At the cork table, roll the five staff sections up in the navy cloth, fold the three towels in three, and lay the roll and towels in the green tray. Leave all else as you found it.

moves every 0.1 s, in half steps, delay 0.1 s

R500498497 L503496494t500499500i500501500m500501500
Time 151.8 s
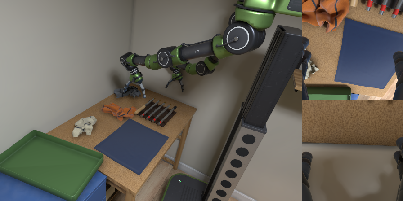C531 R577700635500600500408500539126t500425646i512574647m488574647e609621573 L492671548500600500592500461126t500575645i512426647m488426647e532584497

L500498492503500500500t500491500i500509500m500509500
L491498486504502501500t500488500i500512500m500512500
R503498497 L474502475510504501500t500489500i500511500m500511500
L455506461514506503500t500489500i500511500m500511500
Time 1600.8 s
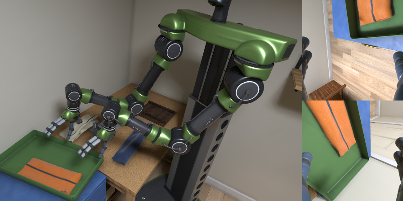C531 R404684443458572445459431440126t500425645i512573646m488574647e495661496 L451684416452574452545567559126t500575645i512426646m488427646e551659425

R589518436499518499500 L558518411497512497500
R589518436499518499500 L556518409497512497500
R589518436500516497500 L558518411497512497500
R587518437500516497500 L556520409497512497500
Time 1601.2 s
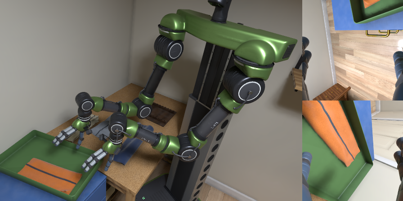C531 R419687433453572449452431446126t500425645i512574646m488574647e505664495 L460688400450574455550567554126t500575646i512426646m488426647e561663420

R587520437501516496500 L558518411496512499500
R587518437501516496500 L555518411496514499500
R587520437501516496500 L555518411497514497500
R586520439501516496500 L553518412499512496500
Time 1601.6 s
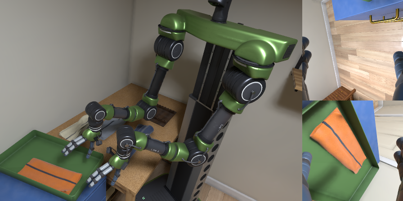C531 R433691422449573455446432450126t500425645i512574646m488574647e512666494 L469691385447574458555568549126t500575646i512426646m488426647e569666416

R579518443501514499500 L552518419499510496500
R570514449500512500500 L545516429497510497500
R554510463500510500500 L534510446
R537506474 L524506465497504500500
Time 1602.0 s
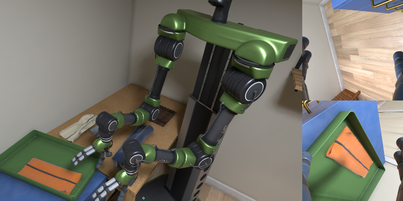C531 R447694411446574461441433455126t500425645i512574646m488574647e516666492 L478695370446575462560567545126t500575646i512426646m488426647e574667414

R520504489 L514502483
hold
L501498499500500500500
R501498501
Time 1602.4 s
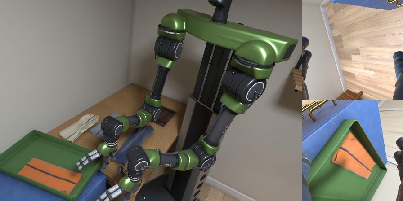C531 R452695408445575462440433456126t500425645i512574646m488574647e517666491 L481695365445574462561567543126t500575646i512426646m488426647e576667413

hold
hold
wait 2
R499500501
L500498503
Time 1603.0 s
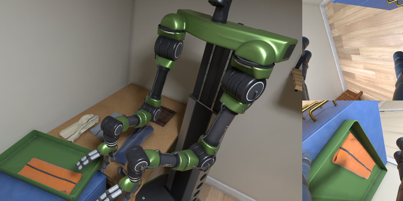C531 R452695408445575462440433456126t500425645i512574646m488574647e517666491 L481695365445574462561567543126t500575646i512426646m488426647e576667413

hold
hold
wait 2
B499501496
B496504488
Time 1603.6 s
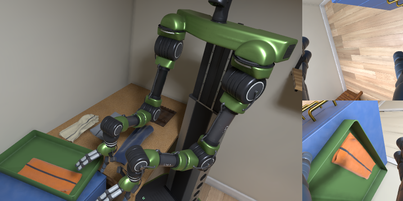C531 R451696408445575462440433456126t500425645i512574646m488574647e517666491 L480695365445574462561567543126t500575646i512426646m488426647e576667413

B494508479
B491511470
B489514462
B487517454
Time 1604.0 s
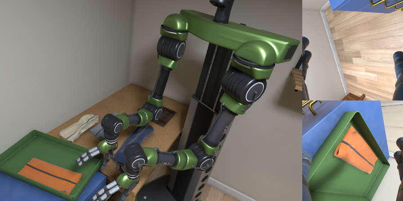C531 R451696415443575465437433460126t500425645i512574646m488574647e522666493 L477695370443574465563567539126t500575646i512426646m488426647e576667412

B485519447
B483521440
B482524434
B480526428
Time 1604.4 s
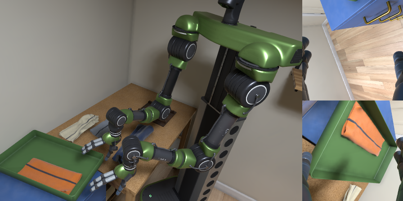C531 R453696435438575476431433472126t500425645i512574646m488574647e539666500 L471695386438574476569567527126t500575646i512426646m488426647e575667410

B479528424
B478529421
R503498500 B478530418
B477531417
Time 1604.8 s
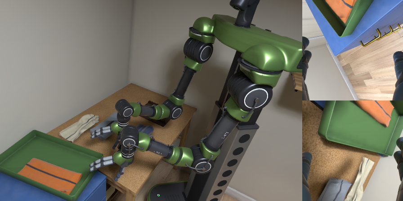C531 R459696456434575488427433486126t500425645i512574646m488574647e554666503 L468695405434574489573567513126t500575646i512426646m488426647e574667408

B477531416
B477531416
B478530417
B478530420
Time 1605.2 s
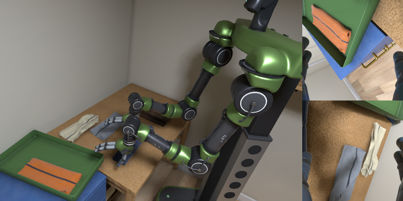C531 R473696481434575505426433504126t500425645i512574646m488574647e576666503 L468695429433574505574567495126t500575646i512426646m488426647e572667406

B479528423
B480527427
B482525432
B483523438
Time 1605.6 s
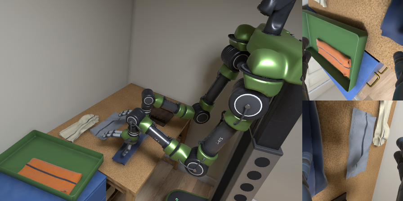C531 R490696500436575520429433521126t500425645i512574646m488574647e596666498 L474695450436574520571567478126t500575646i512426646m488426647e570667404

B484520444
B486517451
B488515459
B491512467
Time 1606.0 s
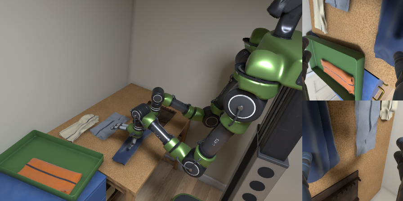C531 R507695511441575531434433534126t500425645i512574646m488574647e612666490 L482695466441574532566567465126t500575646i512426646m488426647e567667403

B493508476
B495505484
hold
hold
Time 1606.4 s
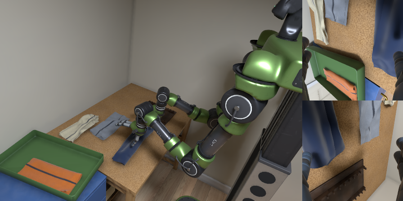C531 R513696515443575535436433538126t500425645i512574646m488574647e615666487 L485695471443574535564567461126t500575646i512426646m488426647e567667403

hold
hold
hold
hold
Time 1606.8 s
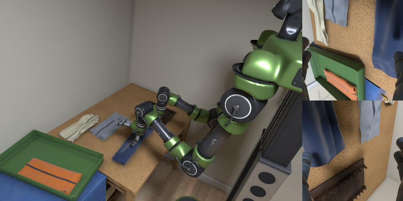C531 R513696515443575535436433538126t500425645i512574646m488574647e615666487 L486695472443574536563567461126t500575646i512426646m488426647e567667403

hold
R501500499e500492500 L501500499e500492500
Re503482500 Le503482497
Re506470500 Le504470496
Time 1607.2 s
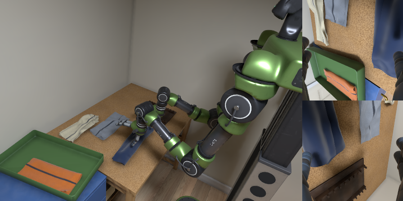C531 R513696515443575535436433538126t500425645i512574646m488574647e616666487 L486695471443574536563567461126t500575646i512426646m488426647e567667402

R503500500e507464499 Le506462494
Re508460500 L503500500e506458494
Re507458499 Le506458494
Re506462500 L503498500e504462496
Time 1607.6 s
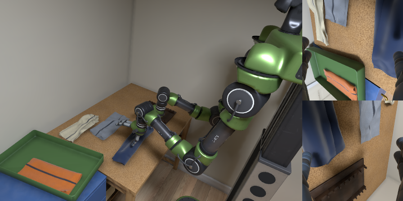C531 R513696515443575535436433538126t500425645i512574646m488574647e617660487 L486695471443574536563567461126t500575646i512426646m488426647e568661401

R501498499e503468500 Le503468497
Re500478500
hold
hold
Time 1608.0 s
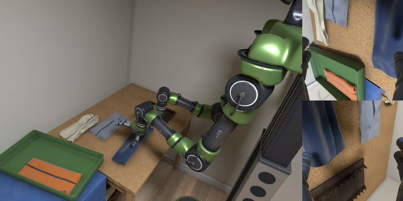C531 R513696515443575535436433538126t500425645i512574646m488574647e618655487 L486695471443574536563567461126t500575646i512426646m488426647e569656401

hold
hold
R506498497 L506498497 B501500500
R511498494 L510498493 B504500500
R517498491 L516498490 B508500500
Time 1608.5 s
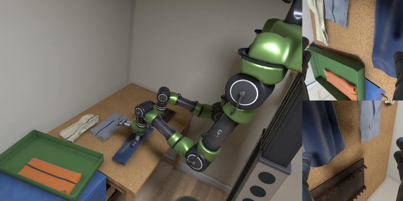C531 R514696515443575535436433538126t500425645i512574646m488574647e618654487 L486695471443574536563567461126t500575646i512426646m488426647e569655401

R521498487 L521498487 B511500500
R524500484 L523500486 B513500500
R525500483 L528500483 B514499500
R528498483 L528498483 B513499500
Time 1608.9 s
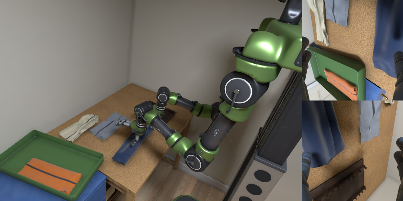C531 R513696515443575535436433538126t500425645i512574646m488574647e617655489 L485696472444574536564567461126t500575646i512426646m488426647e568656401

R527498484 L527496484 B511500500
R524498487 L523498486 B508500499
R516498490 L516498490 B505500499
hold
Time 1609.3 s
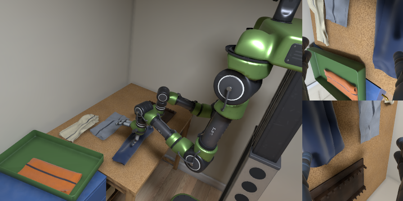C531 R513696515443575535436433538126t500425645i512574646m488574647e618656490 L485695472444574536563567461126t500575646i512426646m488426647e568657400

hold
hold
hold
hold
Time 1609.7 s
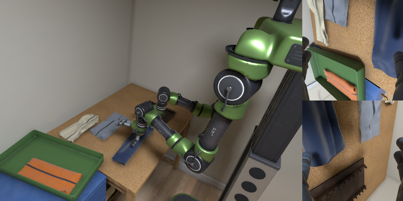C531 R514696515443575535436433538126t500425645i512574646m488574647e618656490 L486695472443574536563567461126t500575646i512426646m488426647e568657400

R500502500499500499500 L501502499499500499500
R500506497497500497500 L503506497497500497500
R499510496496498493500 L504512493496498493500
R497516497496498490500 L504518490496498490500
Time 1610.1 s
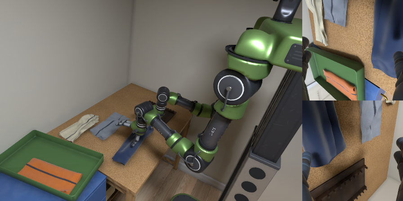C531 R513696515444576534435434539126t500425645i512574646m488574647e618656490 L486696471444575535564566460126t500575646i512426646m488426647e568657400

R494524497493498487500 L504524490493498487500
R493528496491498486500 L503528489491498486500
R493530496490498484500 L503530489490496484500
R496530496490498484500 L503530489489496483500
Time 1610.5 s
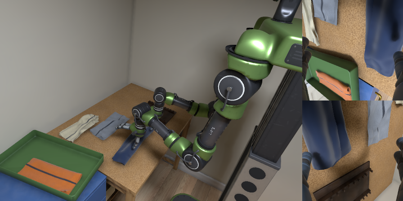C531 R512701514451582530429442541126t500425645i512574646m488574646e612655491 L486701469451581530570558458126t500575646i512426646m488426647e565656402

R496530496489498483500 L503530492489496483500
R497530497489498483500 L503530494489496483500
R496528499489498483500 L501530496490496484500
R497530497490498484500 L501530496491498483500
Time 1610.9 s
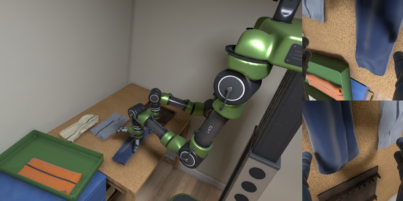C531 R511707514459588524424452544126t500425645i512574646m488574646e606653493 L487707468458588523577548457126t500575646i512426646m488426647e561655405

R497528497491498483500 L500528497491498483500
R499530499491498483500 L500528497491498483500
R497528500490498482500 L500528500491498483500
R497530500490498482500 L500530500493498484500
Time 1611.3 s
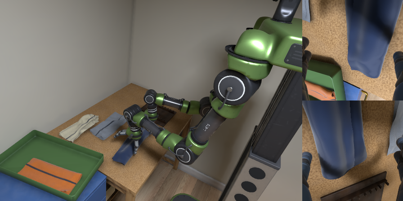C531 R511712513466592519419461545126t500425645i512574646m488574646e601652494 L487712468466592519581539456126t500575646i512426646m488426647e558654408

R497528500490498482500 L500528500493498487500
R500528500491498483500 L501528499493498487500
R500528500490498484500 L500528500494498489500
R500528500490498484500 L500528500494500486500
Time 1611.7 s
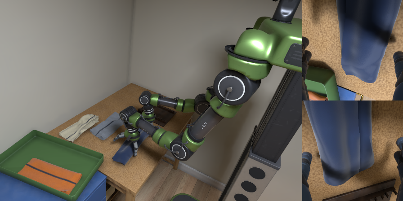C531 R510717514476596513415473546126t500425645i512574646m488574646e593648496 L486717468474595514584530455126t500575646i512426646m488426647e553653411

R500528500490500484500 L500528500494500486500
R500526500491500483500 L500526500494500486500
R499526501491500483500 L500526500493500484500
R499524501491500483500 L500524500491500486500
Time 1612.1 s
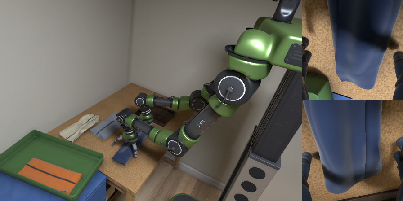C531 R510722513486599508413484547126t500425645i512574646m488574646e586644498 L486722468482598511586521454126t500575646i512426646m488426647e548651415

R499520501491500483500 L499522501491500486500
R501516501491500486500 L499518501491500486500
R503512500494500489500 L500514500493500487500
R504508499496500493500 L501508499494500489500
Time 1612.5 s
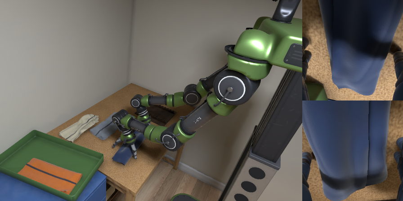C531 R510727514496600502412496547126t500425645i512574646m488574646e574636502 L486727468491599505588510453126t500575646i512426646m488426647e541647421

R501508499497500494500 L503508500493500487500
R501510499 L501510501490502487500
R501506499497500497500 L501506501493502490500
R503502500499500499500
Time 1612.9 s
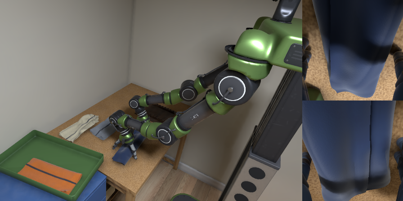C531 R510728514499600501412498547126t500425645i512574646m488574646e570632503 L486728468498600501588503453126t500575646i512426646m488426647e537644424

L501500499
hold
hold
hold
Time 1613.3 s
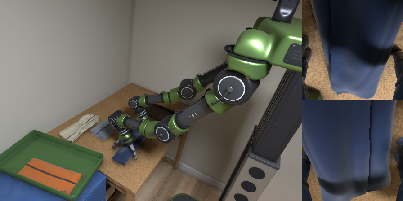C531 R510729514499600500412499547126t500425645i512574646m488574646e568630504 L486729468499600501588501452126t500575646i512426646m488426647e535642425

hold
hold
R504496499
hold
hold
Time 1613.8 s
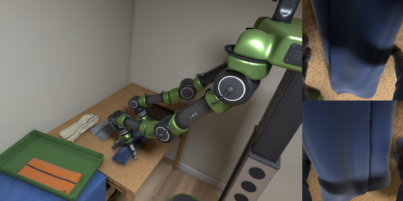C531 R510729514499600500412499547126t500425645i512574646m488574646e568630504 L486729468499600501588501452126t500575646i512426646m488426647e535642425

hold
R504498499t500505500i500495500m500496500 Lt500496500i500505500m500504500
Rt500512500i500487500m500488500 Lt500488500i500513500m500512500
Rt500512500i500488500m500488500 Li500512500
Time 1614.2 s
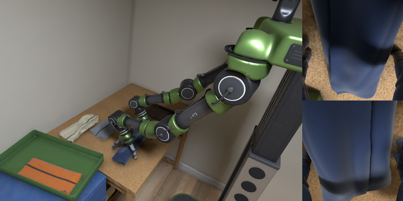C531 R510729514499600500412499547126t500426646i512573647m488573647e569630503 L486729468499600501588501452126t500574646i512428647m488427647e535642425

Rt500511500i500489500m500489500 Lt500489500i500511500m500510500
Rt500511500i500489500m500489500 Lt500489500i500512500m500510500
Rt500511500i500488500m500489500 Lt500489500i500512500m500511500
Rt500511500i500489500m500489500 Lt500489500i500512500m500510500
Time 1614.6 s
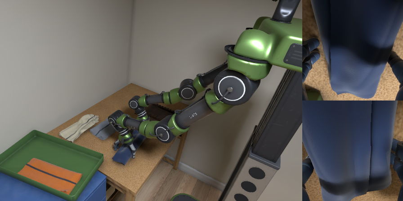C531 R510729514499600500412499547098t500442646i512557647m488557647e568630503 L486729468499600501588501452100t500559646i512444647m488442647e535642425

Rt500507500i500497500m500496500 Lt500489500i500505500m500511500
Rt500505500i500496500m500496500 Lt500491500i500505500m500504500
R503498500t500511500i500492500m500492500 Lt500496500i500504500m500504500
Rt500514499i500488500m500488500 Lt500501500i500501500m500500499
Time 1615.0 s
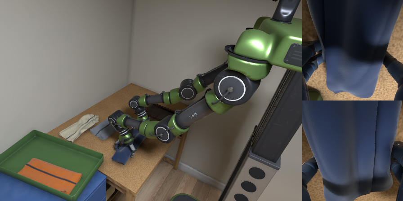C531 R510729514499600500412499547079t500452646i512547647m488548647e568630503 L486729468499600501588501452077t500547646i512454647m488453647e535642425

Rt500514498i500488499m500488499 Lt500495500i500504500m500504500
Rt500512498i500488499m500489499 Lt500489499i500507500m500508500
Rt500509499i500491499m500492499 Lt500485498i500511499m500511499
Rt500506500i500493500m500494500 Lt500486498i500511499m500511499
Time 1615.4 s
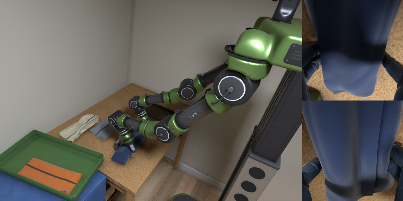C531 R510729514499600500412499547061t500461645i512539646m488540646e568630503 L486729468499600501588501452070t500544646i512457647m488457647e535642425

Rt500503501i500495500m500496500 Li500509499m500509499
Rt500502501i500496500 Lt500494500
Rm500497500 Lt500497500i500505500m500506500
Rt500501500
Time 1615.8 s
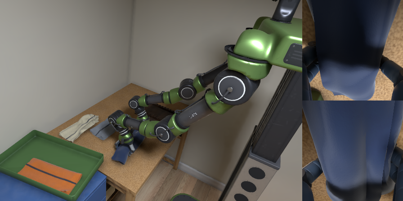C531 R510729514499600500412499547051t500466645i512534646m488535646e568630504 L486729468499600501588501452049t500532644i512466646m488465646e535642425

hold
Lt500500501
hold
Li500501500m500502500
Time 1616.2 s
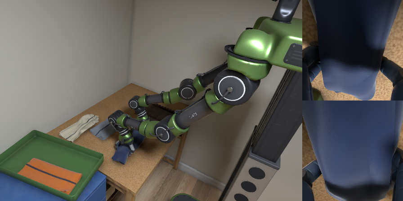C531 R510729514499600500412499547051t500466645i512534646m488535646e568630504 L486729468499600501588501452048t500532645i512467646m488467646e535642425

Lt500501500
hold
Rt500499500m500499500
Ri500499500 Lt500499500
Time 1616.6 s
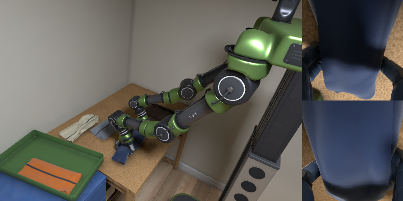C531 R510729514499600500412499547051t500466645i512534646m488535646e568630504 L486729468499600501588501452050t500534645i512467646m488467647e535642425

hold
Lt500499500
hold
Lm500501500
